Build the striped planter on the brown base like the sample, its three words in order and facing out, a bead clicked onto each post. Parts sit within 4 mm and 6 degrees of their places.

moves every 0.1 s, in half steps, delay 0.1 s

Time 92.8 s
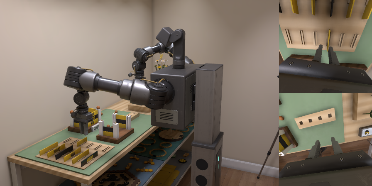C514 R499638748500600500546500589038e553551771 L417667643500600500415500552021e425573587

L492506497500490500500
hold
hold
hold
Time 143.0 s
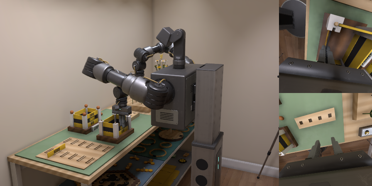C514 R499638748500600500546500589038e553551771 L472663668500600500411500546003e441565623

hold
hold
hold
L500496500
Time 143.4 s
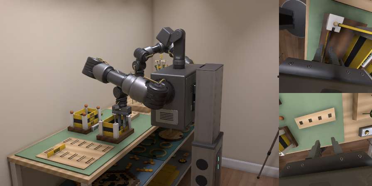C514 R499638748500600500546500589038e553551771 L472663668500600500411500546021e441566623

L499480498
L495458497
L484436487
L470428481
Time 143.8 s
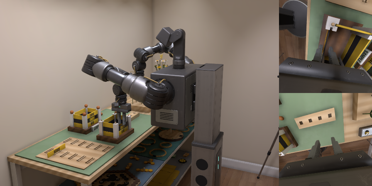C514 R499638748500600500546500589038e553551771 L471658667500600500411500546021e441562622

L451448468
L435476458
L415494447e467494425
L401498440e468494417
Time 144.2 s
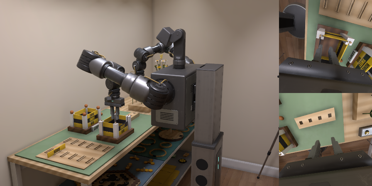C514 R499638748500600500546500589038e553551771 L460649660500600500411500546021e438555611

L393500434e470498410
L391500433e474502412
L389502430500498500500e478506416
L390504431e483506425
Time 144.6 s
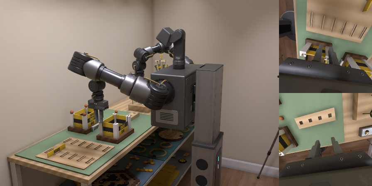C514 R499638748500600500546500589038e553551771 L435649645501600500411500545021e430555588

L389514432
L389522432
L389536432
L391544433
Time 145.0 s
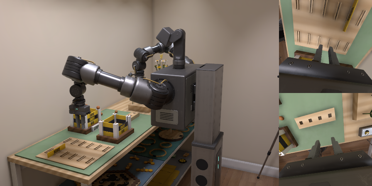C514 R499638748500600500546500589038e553551771 L411653630501600500411501545021e427560576

L398550437
L406552444e487550482
L423550453
L440542464
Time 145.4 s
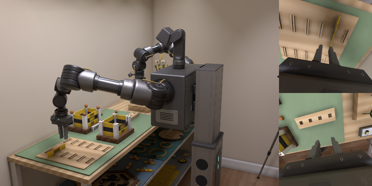C514 R499638747500600500546500589038e553551771 L392664618501600500411501545021e424569572

L460528479e493534498
L477518488e495528497
L490508495e497516497
Le500504497
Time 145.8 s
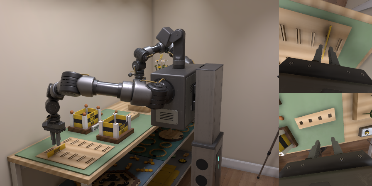C514 R499638748500600500546500589038e553551771 L386668615501600500411501545021e423574572

hold
hold
L500500500
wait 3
L501512502
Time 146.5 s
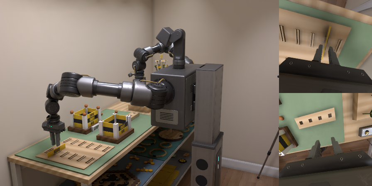C514 R499638748500600500546500589038e553551771 L386668615500600500411500545021e423575572

L501524502
L500532500
L500532500
L502526499
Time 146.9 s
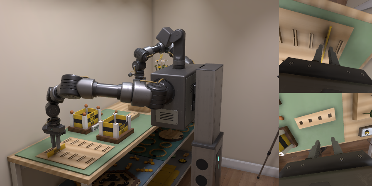C514 R499638748500600500546500589038e553551771 L386674615501600500411501545021e423579573

L500514500
L500506500
hold
hold
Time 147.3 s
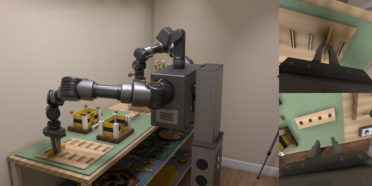C514 R499638748500600500546500589038e553551771 L386676615500600500411500545021e423580573

L500500500500500500479
hold
hold
hold
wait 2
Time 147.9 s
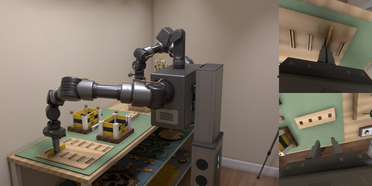C514 R499638748500600500546500589038e553551771 L386676615500600500411500545003e423580573

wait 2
L500490500
L503476500
L514456507
L526442515
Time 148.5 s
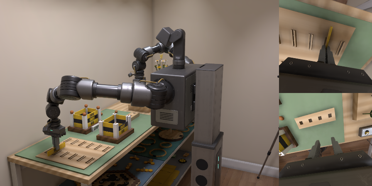C514 R499638748500600500546500589038e553551771 L386673615500600500411500545003e423579572

L542430527
L561426537500500500500e510446499
L580426550
L596424559e517434517
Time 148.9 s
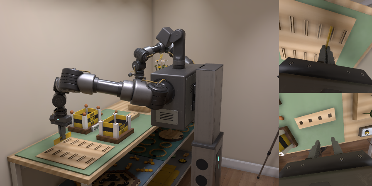C514 R499638748500600500546500589038e553551771 L396658621499600500411499545003e424570571

L606430564e520434533
L614436568e521440540
L617454571
L618470572e522458565
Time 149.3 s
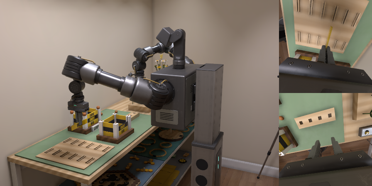C514 R499638748500600500546500589038e553551771 L421643637499600500411499545003e429555579

L618488572e526464576
L618496572
L615500572
L614502571
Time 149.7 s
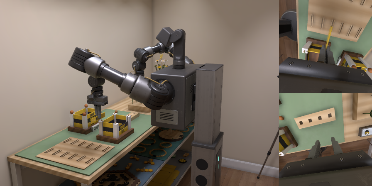C514 R499638748500600500546500589038e552551771 L443642650499600500411499545003e433550591

L606502564
L599502560e538494584
L582502548
L561506537
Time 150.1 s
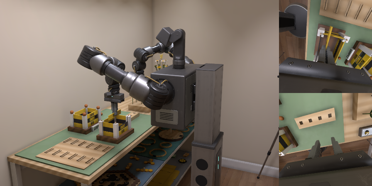C514 R499638748500600500546500589038e552551771 L464642663500600500411500545003e439550609

L542514524
L524518516
L511512506500500500500
hold
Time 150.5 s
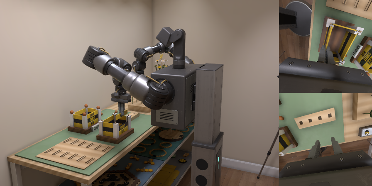C514 R499638748500600500546500589038e553551771 L472645668500600500411500545003e444552619

hold
hold
L500500500
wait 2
L500510500
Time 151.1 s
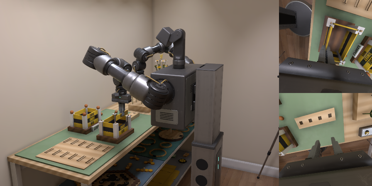C514 R499638748500600500546500589038e553551771 L472645668500600500411500545003e444552619

L500520497
L500522497
L502522499
L500528500
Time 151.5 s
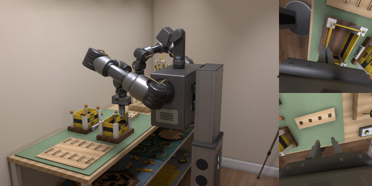C514 R499638748500600500546500589038e553551771 L472649668500600500411500545003e443555620

L500534500
L500534500
L500526500
L500516500
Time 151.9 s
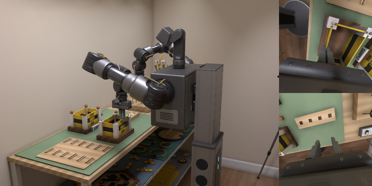C514 R499638748500600500546500589038e553551771 L472656668500600500411500545003e442560622

hold
hold
L502500499500500500518
hold
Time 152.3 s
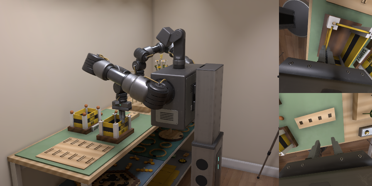C514 R499638748500600500546500589038e553551771 L472657668500600500411500545007e442561622

hold
hold
R498498501 L499496498
R495500507 L497476497500502500500
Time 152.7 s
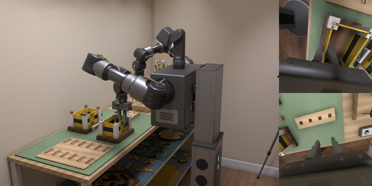C514 R499638748500600500546500589038e552551771 L472656668500600500411500545021e442560622

R490500516 L495450494500504500500
R479500531 L486422481500514500500e506436461
R468498549 L476412466500524500500
R454500569 L460432445500536500500
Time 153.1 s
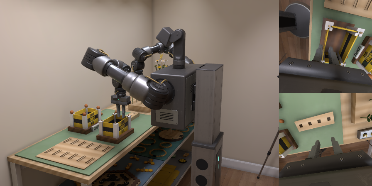C514 R494638754500600500546500589038e551552771 L469642664500600500416499554021e442549613

R444500582e464502489 L447468427500548500500
R432500599e447502482 L432492406500562500500
R427500605e434504475 L423498395499570498500
R431500604e423514472 L419500388497574500500
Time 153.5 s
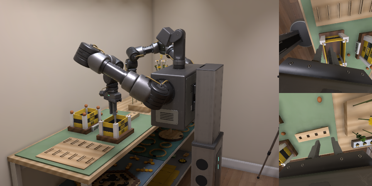C514 R482638774500600499546500589038e541553767 L456638646500600501444500583021e436545592

R436498600 L419500385498578501500
R446500584 L420500386498578501500
R457502566 L420500386498576501500e496508374
R468516546 L423500392500574500500e507508383
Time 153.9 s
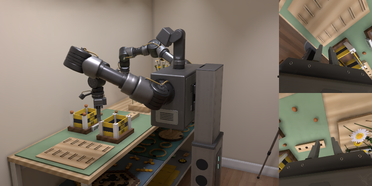C514 R471638790500600499546500589038e528557762 L441638625500600500490500599021e432547571

R478534530 L429498400500568500500
R489566515 L443498419498556501500
R497594508500500500500e486568512 L454498437498546501500
R501610504e493582517 L469500458498532501500
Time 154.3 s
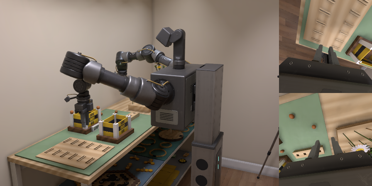C514 R467648795500600500546500589038e518565758 L428638605500600501534499594021e434549549

R501610504e496578514 L481500474498518501500
R500588500e498558507 L491500489498508501500
R499558498e497544503
R500530500
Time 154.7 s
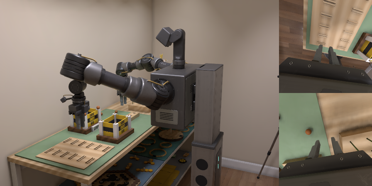C514 R467668796501600499546500589038e517581761 L424638601500600500546500589021e435550543

hold
hold
hold
hold
R500478500
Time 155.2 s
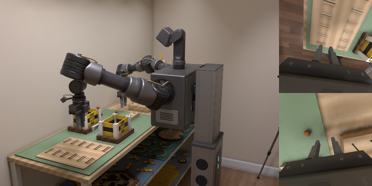C514 R467671796500600500546500589038e516584761 L424638601500600500546500589021e435550543

R500454500
R502424499 L502500499
R500404497
R502392499
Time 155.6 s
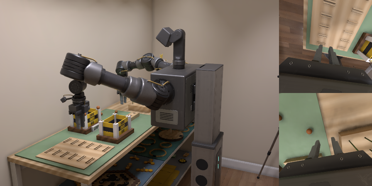C514 R467662796500600500546500589038e517578761 L424638601500600500546500589021e435550543

R500398497500498500500
R496424490500494500500
R494454478499490498500
R492480460500484497500
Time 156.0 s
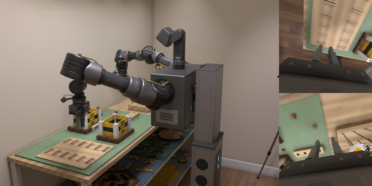C514 R467641794500600500543500590038e517565757 L424638600500600500546500589021e435550543

R486494441500474500500
R479498418500464500500
R475498400500456500500
R472500384500450500500
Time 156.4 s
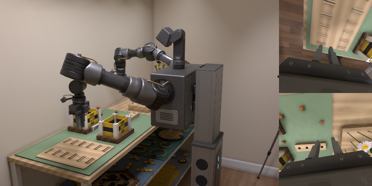C514 R463639781500600500524500597038e520560758 L424638601500600500546500589021e435550543

R469500376498446501500
R468500371498446501500
R468500371500446500500
R468500371500444500500
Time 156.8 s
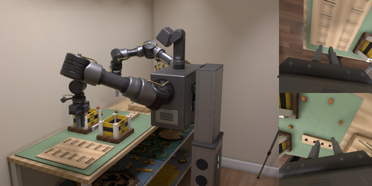C514 R457639755500600500485500599038e516556753 L424638600500600500546500589021e435550543

R468500374499444498500
R469512376497446500500
R470532383498448501500
R475564397500454500500e450526451
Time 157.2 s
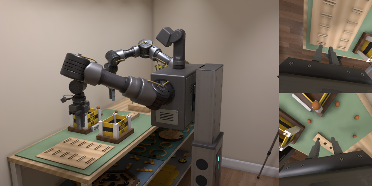C514 R450641728500600500448500585038e507556743 L424638600500600500546500589021e435550543

R479590415500462500500e448546455
R483606435500472500500e456560467
R489606454498480501500
R493586474498490501500
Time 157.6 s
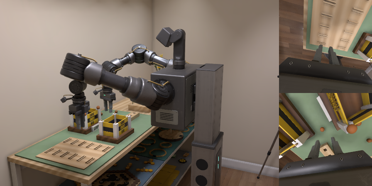C514 R446660712500600501428500569038e497567735 L424638600500600500546500589021e435550543

R499560490498496501500
R500530497
R500510500500500500500
hold
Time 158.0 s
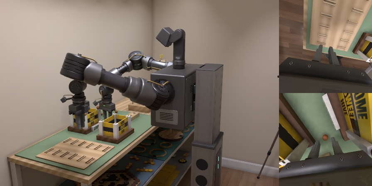C514 R445671710500600500426500567038e495573734 L424638600500600500546500589021e435550543

hold
hold
hold
R502512499
R502524499
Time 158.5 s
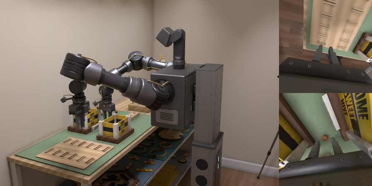C514 R445671709500600500426500567038e495574734 L424638600500600500546500589021e435550543

R502532499
R500532500
R500524500
R501514502
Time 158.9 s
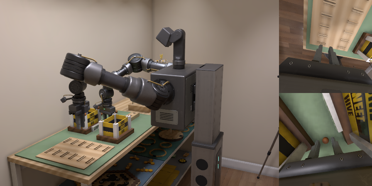C514 R446677709500600500426500567038e494577733 L424638600500600500546500589021e435550543

R501506502
hold
R500500500
R502500499500500500463
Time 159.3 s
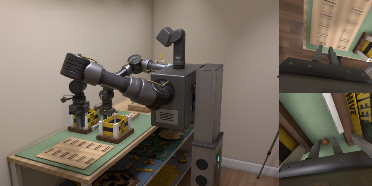C514 R446679709500600500426500567038e494579733 L424638600500600500546500589021e435550543

hold
hold
hold
hold
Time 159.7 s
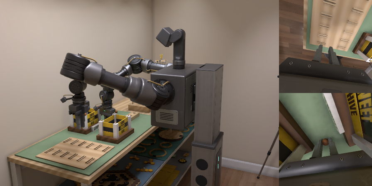C514 R446679709500600500426500567021e494579733 L424638600500600500546500589021e435550543

hold
R500480500
R500456500
R500424497
R502404490
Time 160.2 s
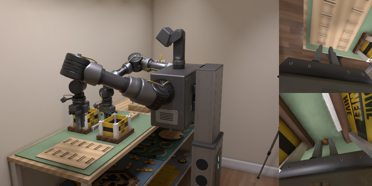C514 R446673709500600500426500567021e494576734 L424638600500600500546500589021e435550543

R507392475
R514394459
R520410440
R524428421
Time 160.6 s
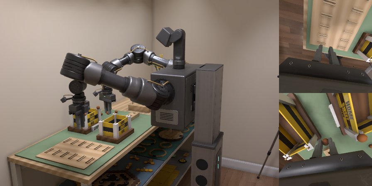C514 R448649701499600500426499567021e498559732 L424638600500600500546500589021e435550543

R530458403
R534484389e482482449
R537498381
R539500379
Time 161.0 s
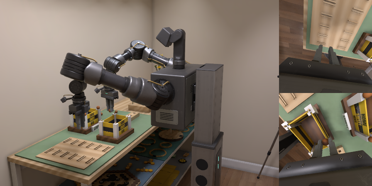C514 R455643679500600501426499567021e495554721 L424638600500600500546500589021e435550543

R535500388
R533500397
R526500420
R520502435
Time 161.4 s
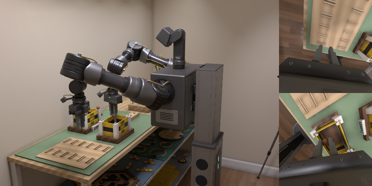C514 R462644657500600501426500567021e490554708 L424638600500600500546500589021e435550543

R513500457
R509500474
R504500489
hold
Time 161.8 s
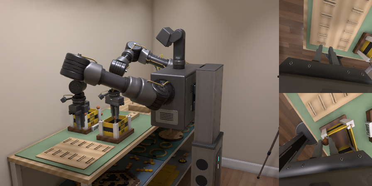C514 R464644651500600500426500567021e489555704 L424638600500600500546500589021e435550543

hold
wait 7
R502504499
R502512499
R500520500
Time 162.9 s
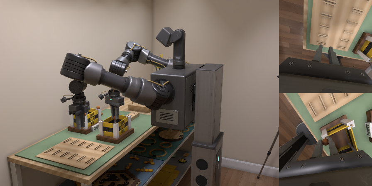C514 R464644651500600500426500567021e489555703 L424638600500600500546500589021e435550543

R500522500
R500520500
R500512500
R501504502
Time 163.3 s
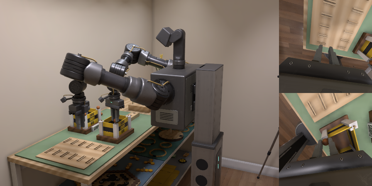C514 R464649651500600500426500567021e488558703 L424638600500600500546500589021e435550543

hold
hold
R500506500
R500514500
